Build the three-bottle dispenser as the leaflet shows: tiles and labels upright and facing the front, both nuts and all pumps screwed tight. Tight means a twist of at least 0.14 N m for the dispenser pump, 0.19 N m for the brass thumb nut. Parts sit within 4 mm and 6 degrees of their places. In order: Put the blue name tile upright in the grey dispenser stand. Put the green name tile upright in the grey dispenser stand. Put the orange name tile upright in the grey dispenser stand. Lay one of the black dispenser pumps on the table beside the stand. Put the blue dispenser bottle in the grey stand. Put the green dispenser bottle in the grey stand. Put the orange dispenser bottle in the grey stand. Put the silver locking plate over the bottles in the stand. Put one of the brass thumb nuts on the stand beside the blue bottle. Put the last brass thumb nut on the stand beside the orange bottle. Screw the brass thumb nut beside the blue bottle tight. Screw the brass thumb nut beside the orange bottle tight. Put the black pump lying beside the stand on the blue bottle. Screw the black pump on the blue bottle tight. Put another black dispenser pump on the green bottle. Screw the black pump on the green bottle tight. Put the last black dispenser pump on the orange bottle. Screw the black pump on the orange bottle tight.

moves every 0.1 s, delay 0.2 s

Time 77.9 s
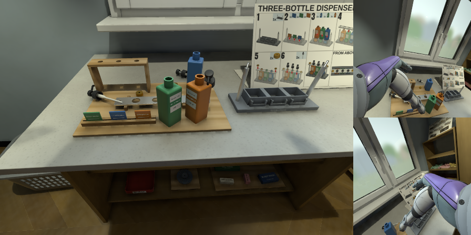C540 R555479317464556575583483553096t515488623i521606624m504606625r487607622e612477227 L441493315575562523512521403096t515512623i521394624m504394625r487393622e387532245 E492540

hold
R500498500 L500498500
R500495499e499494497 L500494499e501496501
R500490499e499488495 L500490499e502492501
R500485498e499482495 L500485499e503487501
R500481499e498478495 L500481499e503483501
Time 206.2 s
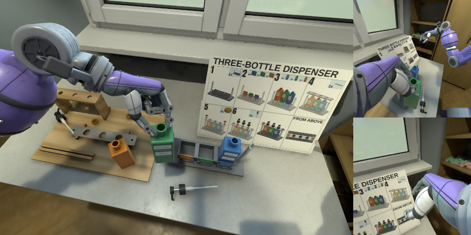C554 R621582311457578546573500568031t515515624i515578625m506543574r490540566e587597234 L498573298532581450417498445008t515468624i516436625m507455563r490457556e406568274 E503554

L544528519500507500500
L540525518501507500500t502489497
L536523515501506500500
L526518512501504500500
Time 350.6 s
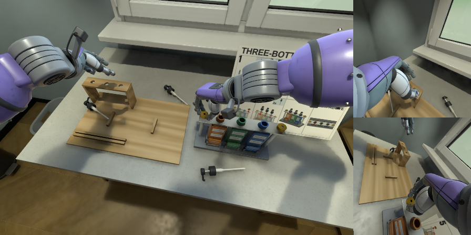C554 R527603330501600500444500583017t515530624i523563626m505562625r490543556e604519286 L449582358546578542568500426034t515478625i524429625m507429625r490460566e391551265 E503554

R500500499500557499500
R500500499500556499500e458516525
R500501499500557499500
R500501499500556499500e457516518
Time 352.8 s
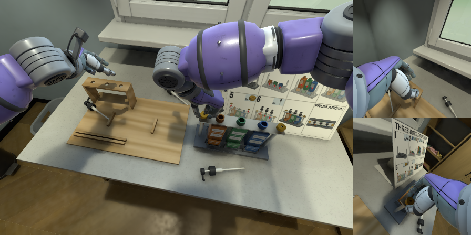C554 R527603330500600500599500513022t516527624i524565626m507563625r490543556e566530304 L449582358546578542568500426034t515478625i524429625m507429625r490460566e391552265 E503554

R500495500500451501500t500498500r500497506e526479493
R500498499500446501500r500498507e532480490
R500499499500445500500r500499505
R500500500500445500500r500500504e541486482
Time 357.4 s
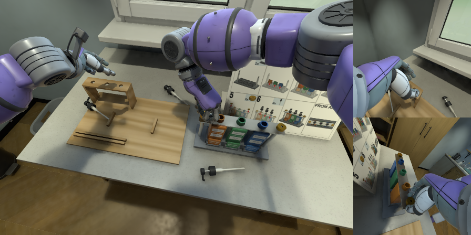C554 R527603330500600500570500428021t515528625i524563625m507565625r490540566e560531305 L449582358546578542568500426034t515478625i524429625m507429625r490460566e391552265 E503554

R500501501500516500500t501503500i499496499m500500499
R500501501500530500500t501508499i499493499m500498499r500500498
R500500501500544500500t501511498i499492498m499496498r500500497e512507498
R500500500500552500500t502512497m499494498r500500497
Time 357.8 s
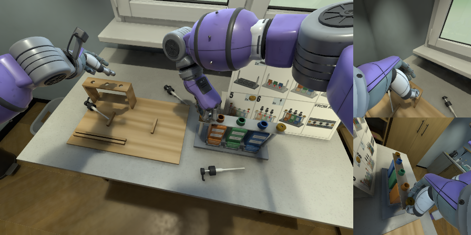C554 R527603330500600500562500422020t515527624i524563626m507562626r490540566e560532305 L449582358546578542568500426034t515478625i524429625m507429625r490460566e391552265 E503554

R500500500500554500500r500500497e530505494
R500500500500556500500t502512497i499493498r500500497
R500500500500556500500t502513497i499492498m500494497r500500497e545501487
R500500500501556501500t502514496m500493497r500500497
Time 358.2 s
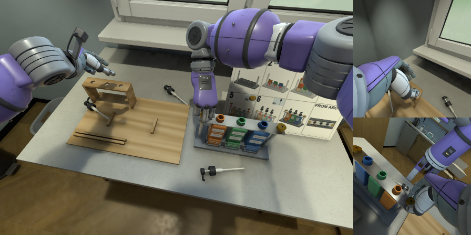C554 R527603330500600500495500400018t514528624i524561626m506562625r490540562e568535303 L449582358546578542568500426034t515478625i524429625m507429625r490460566e391552265 E503554

R500500500501555501500r500501497e550496478
R501500500501556501500t503514496i498492497
R501500500500557500500e543489474
R501500500500552501500i498491497r500501498
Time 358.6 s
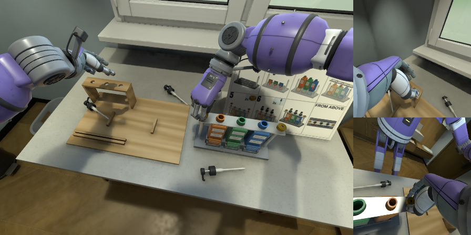C554 R526603330501600501424501435018t514529624i524561626m506562625r490540558e588534296 L449581358546578542568500426034t515478625i524429625m507429625r490460566e391551265 E503554

R501500500501543501500e523480483
R501500500501537500500e512472491
R500501500501533500500r500501500
R501500500501529500500
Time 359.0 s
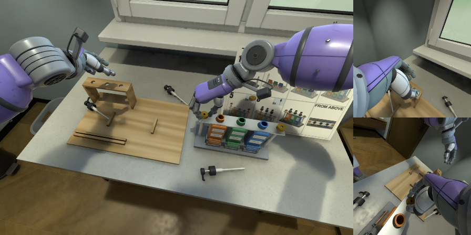C554 R527604330501600500400501505018t515529624i524561626m506562625r490542556e602529287 L449582358546578542568500426034t515478625i524429625m507429625r490460566e391552265 E503554

R501500499500524500500e493474502
R500501499500522500500e500495499
R500501499500522500500e510517494
R500501499500525500500e513532492
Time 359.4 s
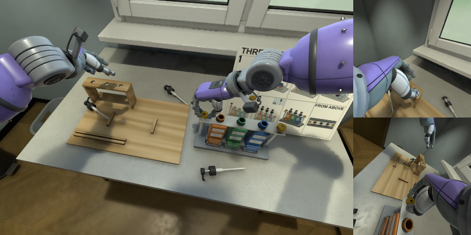C554 R527603330501600500412500547018t515529624i524561626m506562625r490543556e602516287 L449582358546578542568500426034t515478625i524429625m507429625r490460566e391551265 E503554

R501501499500536499500e511542492
R502501500500547499500
R502501500501554500500
R501500500501556500500e471521521
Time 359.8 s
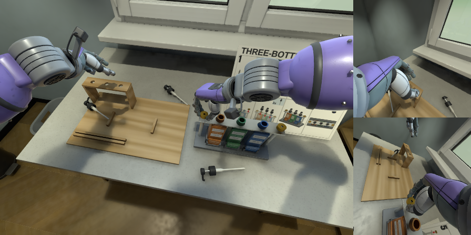C554 R526604330501600500437501577017t515530624i524560626m506563625r490543556e606527284 L449582358546578542568500426034t515478625i524429625m507429625r490460566e391551265 E503554

R501500500500556499500
R501501500500558499500e455512528
R501501499500556499500
R501501499500555499500t500513497e454505521
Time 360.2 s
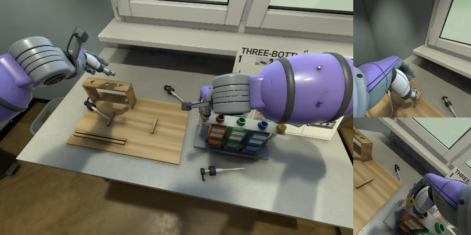C554 R526603330500600500512500599017t516529624i524561626m506562625r490543556e596538291 L449582358546578542568500426034t515478625i524429625m507429625r490460566e391551265 E503554

R501501499499555499500e454488520
R500500499499554499500e456478517
R500500498500547499500e464478512
R500500498500537499500e475485507
